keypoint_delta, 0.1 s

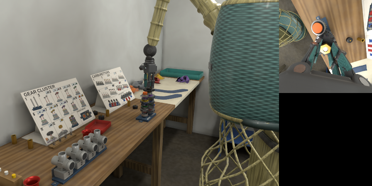R 71 377 1495, 0 100 0, -42 0 91, 31. Base. Camera 601, 1 28 96, 100 -2 0

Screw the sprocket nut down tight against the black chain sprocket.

R500501500510501474490500528 B500500500
